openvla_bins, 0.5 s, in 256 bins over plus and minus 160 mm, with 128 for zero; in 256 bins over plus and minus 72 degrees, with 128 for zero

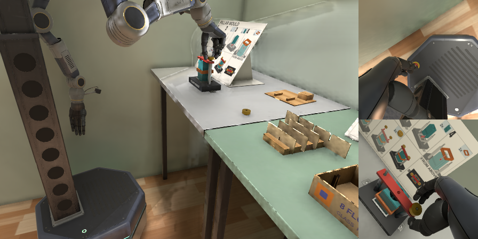R 128 -262 929, -1 90 43, 78 -26 57, 35, tips 15 22 124, 23 72 125, 7 72 125, -10 41 62, -22 40 57. L -488 47 1142, 25 92 -31, 41 -39 -83, 96, tips 15 12 123, 21 -106 124, 4 -106 125, -13 -107 122, -28 -104 102. Base. Camera 1109, 1 -90 -43

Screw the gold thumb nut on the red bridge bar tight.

128 130 127 129 33 82 94 128 128 128 128 128 128 128 128 128 128 128 130 128 127 129 128 128 128 128 128 128 255 128 128 128 128 128 128 128 128 128 128 128 128 128 128 128 128 128 128
